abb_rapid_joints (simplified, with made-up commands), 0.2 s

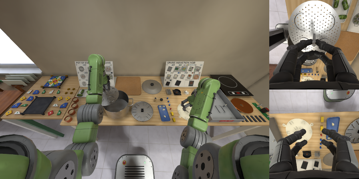R joints 30 -13 83 42 122 146 1, 455 -412 202, 0 0 -100, 0 100 0, 43, tips 18 -30 146, 18 30 146, -18 30 146, -18 -30 146. L joints 3 17 64 37 105 165 -77, 589 228 267, -1 0 -100, 100 3 -1, 2, tips 18 8 146, 18 -10 146, -18 -5 145, -18 5 145. Torso joints 835. Base. Head 0 49. Camera 112 0 818, 65 0 -76, 0 -100 0
T_ROB_R: MoveAbsJ [30.0,-13.2,83.2,42.0,121.5,146.0,1.5], v10, fine, tool0;
T_ROB_R: g_MoveTo 43.2;
T_ROB_R: Set_thumb [18.4,-29.7,146.3];
T_ROB_R: Set_index [18.4,29.5,146.4];
T_ROB_R: Set_middle [-18.4,29.5,146.4];
T_ROB_R: Set_ring [-18.4,-29.6,146.4];
T_ROB_L: MoveAbsJ [3.4,17.4,63.5,37.1,105.0,164.5,-76.5], v10, fine, tool0;
T_ROB_L: g_MoveTo 2.0;
T_ROB_L: Set_thumb [18.4,8.3,145.9];
T_ROB_L: Set_index [18.4,-9.7,146.4];
T_ROB_L: Set_middle [-18.4,-4.6,144.8];
T_ROB_L: Set_ring [-18.4,4.5,144.7];
Set_torso [834.7];
Set_base [0.0,0.0,0.0];
Set_head [0.1,49.3];

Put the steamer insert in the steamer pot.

T_ROB_R: MoveAbsJ [30.0,-13.3,83.2,42.0,121.5,146.0,1.4], v10, fine, tool0;
T_ROB_R: g_MoveTo 43.6;
T_ROB_R: Set_thumb [18.4,-29.9,146.3];
T_ROB_R: Set_index [18.4,30.4,146.2];
T_ROB_R: Set_middle [-18.4,30.4,146.2];
T_ROB_R: Set_ring [-18.4,-29.5,146.3];
T_ROB_L: MoveAbsJ [-1.9,23.1,56.3,38.7,105.7,163.6,-71.3], v300, fine, tool0;
T_ROB_L: g_MoveTo 0.0;
T_ROB_L: Set_thumb [18.4,-21.6,126.2];
T_ROB_L: Set_index [18.4,32.5,114.7];
T_ROB_L: Set_middle [-18.4,32.3,115.9];
T_ROB_L: Set_ring [-18.4,-32.4,115.8];
Set_base [-0.2,0.0,0.0];
Set_head [-0.1,49.3];
